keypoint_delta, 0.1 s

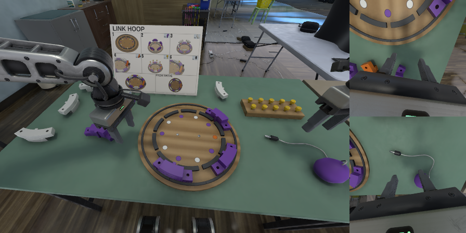R 400 285 229, 0 100 0, 99 -1 12, 54. L -156 333 248, 0 100 -1, -30 -1 -95, 57. Base. Head 2 47. Camera 417, 0 73 68, 100 0 0

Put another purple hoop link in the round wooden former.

R500500500500500500500500500 L435500525501500499496500501 B500500500 E500500
